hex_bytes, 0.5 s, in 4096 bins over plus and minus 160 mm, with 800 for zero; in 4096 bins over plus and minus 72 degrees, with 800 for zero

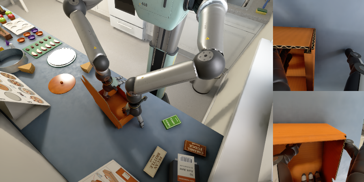R -122 769 544, 11 97 23, 63 -25 73, 76, tips 0 -47 145, 23 101 130, 0 46 147, -23 103 129. L 9 792 375, 1 100 -1, 65 -2 -76, 119, tips 0 69 145, 23 -68 147, 0 -68 147, -23 -68 147. Base. Camera 1672, 2 81 58, 100 -3 0

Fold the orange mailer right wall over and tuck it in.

9786E97B68358665836738008037F48008008008008008008008008008047FF7FD8008008000EF80080080080080080080081880D800800800800800800
